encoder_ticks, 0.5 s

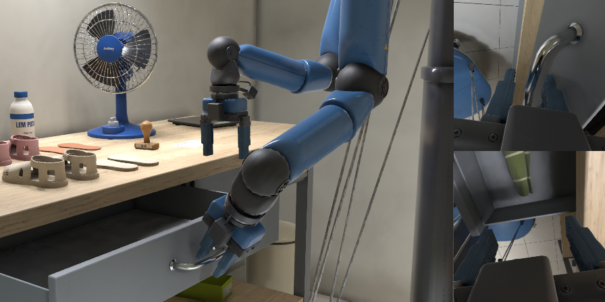R joints -43 8 97 2 -106 -24, 371 63 886, -3 1 -100, 92 -38 -3, 88. L joints 60 -7 81 35 -81 -4, 326 390 746, 46 -35 -82, 76 -32 56, 36. Torso joints 751. Base. Camera 100 1389 1124, 20 -97 -17, -98 -20 1
1560,2143,3150,2068,844,1774,88,2734,1970,2969,2450,1125,2008,36,751,0,0,2048

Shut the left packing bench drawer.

1560,2143,3150,2068,844,1774,88,2731,1970,2971,2447,1128,2016,0,751,0,0,2048
